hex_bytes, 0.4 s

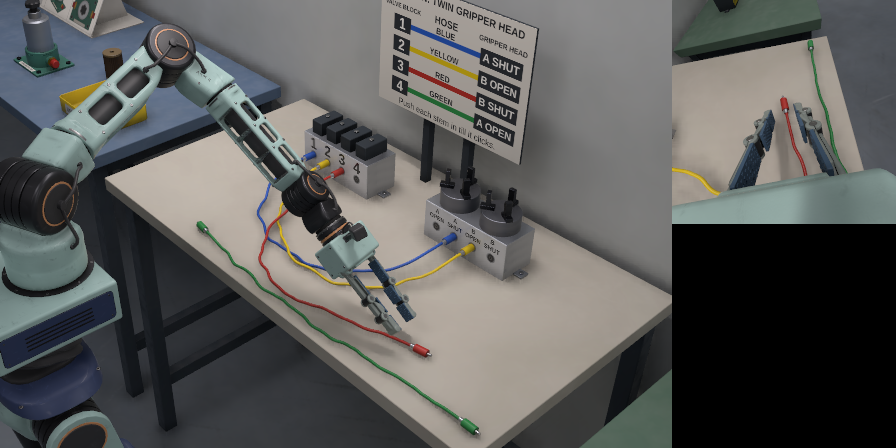R 113 1096 1278, 60 64 -47, -62 -1 -79, 37. Base. Camera 1156, 0 57 82, 100 0 0

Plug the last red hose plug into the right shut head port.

8028028C4800800800BC4800800800
